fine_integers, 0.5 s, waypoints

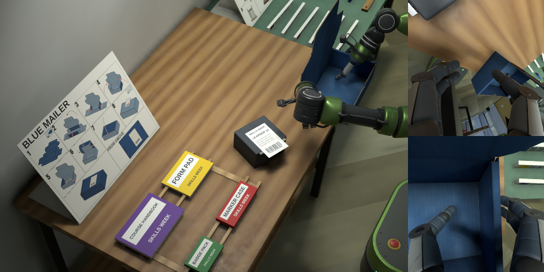R 549 -70 27, 42 -11 -90, 8 -98 16, 76, tips 0 -45 145, 12 48 146, -12 47 147. L 539 266 117, 4 -41 -91, 55 -75 36, 58, tips 0 38 145, 12 -37 146, -12 -37 147. Base. Camera 159 1466 1444, 34 -55 -76, -85 -53 0
54871,-6996,2676,29232,1740,6431,7563,0,-4521,14464,1152,4769,14645,-1151,4737,14669,53898,26557,11660,26064,7895,-1111,5768,0,3784,14516,1152,-3688,14639,-1151,-3700,14652,0,0,0

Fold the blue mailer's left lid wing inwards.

54757,-7332,1371,28903,1757,6208,8438,0,-5426,14649,1152,4725,14650,-1151,4694,14684,58613,23047,11810,24193,9327,-2399,5916,0,3877,14517,1152,-3780,14644,-1152,-3839,14669,-18,3,-1
